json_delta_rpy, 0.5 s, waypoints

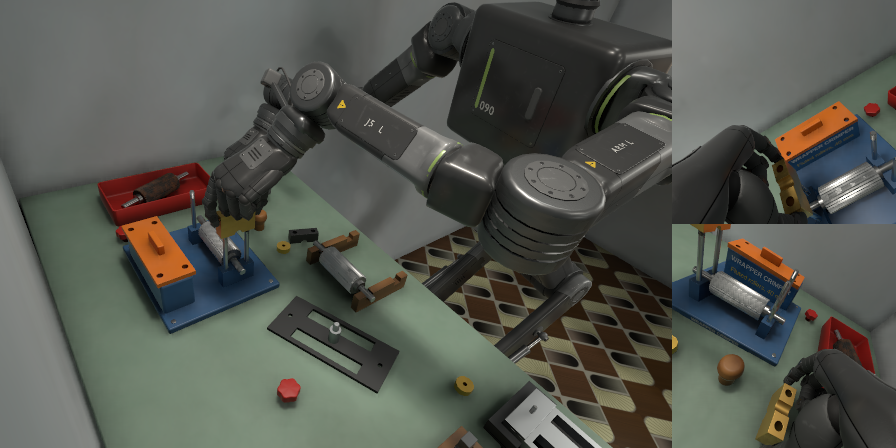R 469 -251 34, -2 16 -99, 99 16 0, 48, tips 15 4 124, 15 90 126, 6 43 74, -10 40 66, -21 39 60. L 565 -38 152, 3 -16 -99, -99 -17 0, 34, tips 15 -13 124, 15 -80 125, 6 -44 63, -10 -42 56, -22 -41 51. Base. Camera 725 467 544, -45 -66 -60, -87 47 14

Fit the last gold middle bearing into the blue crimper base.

{"right": {"position": {"x": -0.1, "y": 0.0, "z": 0.0}, "grip": 0.49, "thumb": {"thumb_x": -0.1, "thumb_y": 0.1, "thumb_z": 0.0}, "index": {"index_x": 0.0, "index_y": 0.2, "index_z": 0.0}, "middle": {"middle_x": -0.2, "middle_y": 0.0, "middle_z": -0.7}, "ring": {"ring_x": -0.1, "ring_y": -0.1, "ring_z": 0.0}, "little": {"little_x": 0.3, "little_y": 0.0, "little_z": 0.1}}, "left": {"position": {"x": -0.7, "y": 1.4, "z": -30.0}, "grip": 0.20, "thumb": {"thumb_x": 1.2, "thumb_y": -19.8, "thumb_z": -3.0}, "index": {"index_x": 1.9, "index_y": 19.7, "index_z": -3.0}, "middle": {"middle_x": 0.0, "middle_y": -0.1, "middle_z": 0.0}, "ring": {"ring_x": 0.3, "ring_y": 0.1, "ring_z": 0.2}, "little": {"little_x": 0.5, "little_y": 0.2, "little_z": 0.8}}}
